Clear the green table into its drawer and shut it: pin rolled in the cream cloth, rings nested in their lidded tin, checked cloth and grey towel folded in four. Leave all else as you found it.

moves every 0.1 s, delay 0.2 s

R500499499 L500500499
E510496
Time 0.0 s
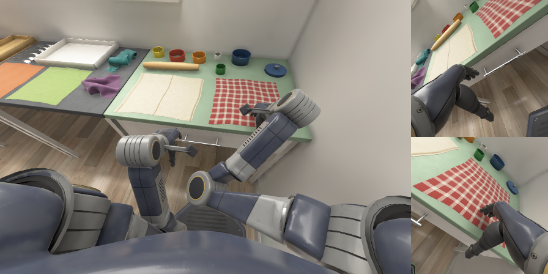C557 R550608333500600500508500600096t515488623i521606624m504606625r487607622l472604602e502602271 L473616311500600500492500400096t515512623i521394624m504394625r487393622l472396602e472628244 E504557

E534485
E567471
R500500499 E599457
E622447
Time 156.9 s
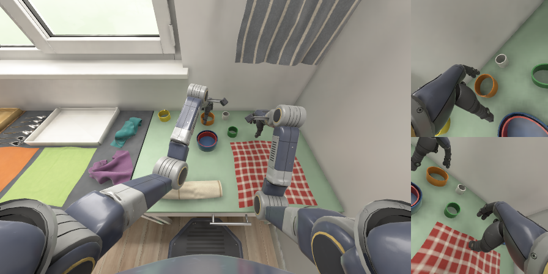C553 R559622355500600507501493600065t514507624i524587626m506587626r490540566l478539560e555627272 L504631389499600500474500403096t515513623i524394624m506394625r490460566l478461559e472607295 E500553

L500511515
L500511514
L499508509
hold
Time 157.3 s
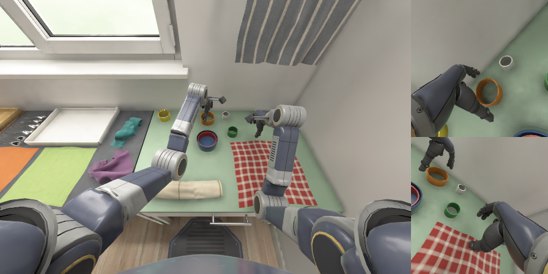C553 R559622355500600507501493600065t514507624i524587626m506587626r490540566l478539560e555627272 L504636398500600500473500404096t515513623i524394624m506394625r490460566l478461559e471600301 E500553

hold
L499499498500500500500
hold
Lt500497501i500502501m500502500
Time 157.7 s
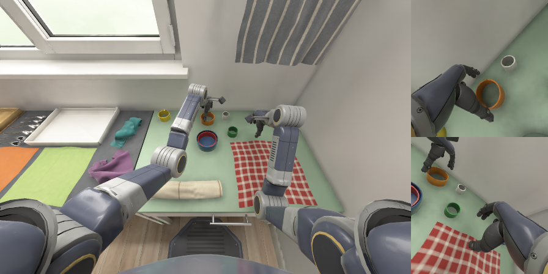C553 R559622355500600507501493600065t514507624i524587626m506587626r490540566l478539560e555627272 L504637399500600501473501404096t515513623i524394624m506394625r490460566l478461559e471600301 E500553

L500504499t500495501i500504501
L500509498t500498501m500501500
L500512498t500497501m500503500
L500512498t500499500i500497499
L500510498
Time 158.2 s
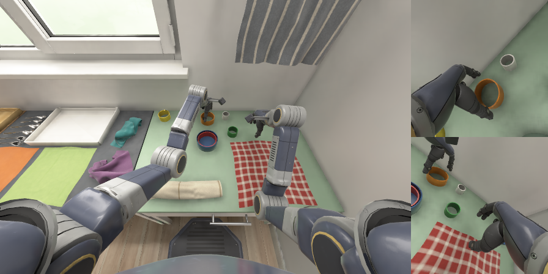C553 R559622355500600507501493600065t514507624i524587626m506587626r490540566l478539560e555627272 L504639399500600500473500404096t515509624i524400626m506395625r490460566l478461559e471600301 E500553

L500508499500500500500
L499507499t500501500
L499506499500500500500
L499504499
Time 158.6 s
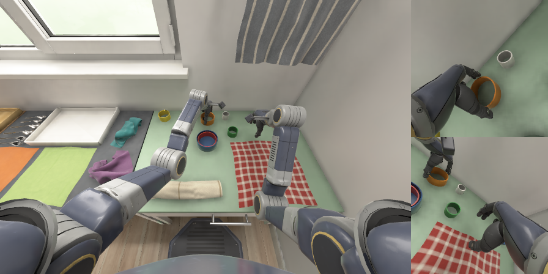C553 R559622355500600507501493600065t514507624i524587626m506587626r490540566l478539560e555627272 L505644399500600500473500404093t515507624i523400626m506398625r490460566l478461559e471601300 E500553

hold
Li500498499
hold
Lt500497500m500502500
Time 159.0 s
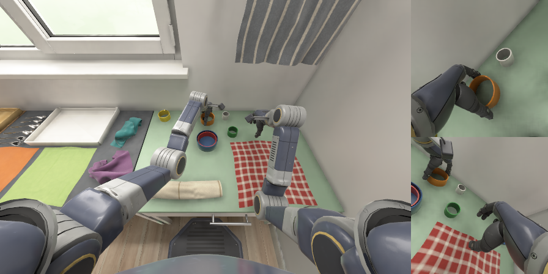C553 R559622355500600507501493600065t514507624i524587626m506587626r490540566l478539560e555627272 L504646399500600500473500404094t515508624i523400626m506398625r490460566l478461559e471601301 E500553

Lt500495500i500499499m500505500
Lt500495500
Lt500495500i501498499m500505500
Lt500499500i501493498m500505500
